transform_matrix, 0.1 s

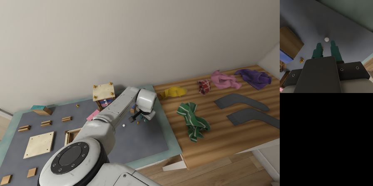R 769 78 63, 4 0 -100, -82 -58 -3, 26. Base. Camera 514 176 680, 58 -15 -80, -26 -97 0
matrix: 0.576 -0.816 0.040 0.769 -0.817 -0.577 0.001 0.078 0.022 -0.034 -0.999 0.063; gripper: 0.026
base: 0.000 0.000 0.000

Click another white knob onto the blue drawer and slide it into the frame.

matrix: 0.503 -0.864 0.004 0.773 -0.864 -0.503 0.000 0.071 0.002 -0.003 -1.000 0.053
